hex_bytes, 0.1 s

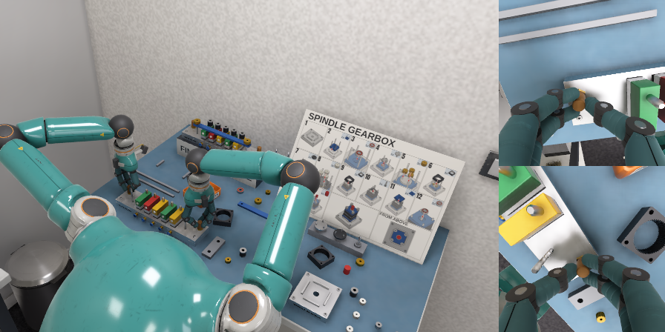R -88 958 932, 0 100 1, 87 -1 49, 4, tips 0 -13 145, 12 8 146, -12 7 146. L -328 958 1076, 0 100 0, 73 0 -68, 4, tips 0 11 145, 12 -11 146, -12 -9 146. Base. Camera 1014, 4 62 79, 100 -7 0

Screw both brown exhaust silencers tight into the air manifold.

8018098038167F1810FFF800800800800800800800800800800800800800800800FFF8008148138007F48098007F1815800800800
